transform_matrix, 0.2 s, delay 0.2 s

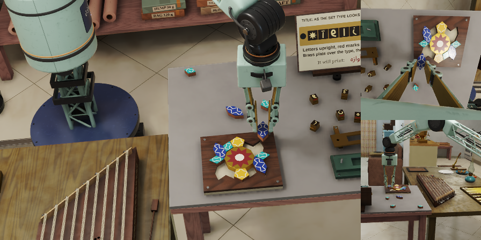R 718 -769 78, 0 1 -100, -99 12 0, 28. Camera 600 -1916 1257, -6 71 -70, 99 -2 -11
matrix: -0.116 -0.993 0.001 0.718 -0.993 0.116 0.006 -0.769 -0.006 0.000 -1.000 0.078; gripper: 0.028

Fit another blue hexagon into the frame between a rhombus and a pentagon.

matrix: -0.301 -0.953 0.001 0.701 -0.953 0.301 -0.004 -0.801 0.003 -0.002 -1.000 0.065; gripper: 0.022
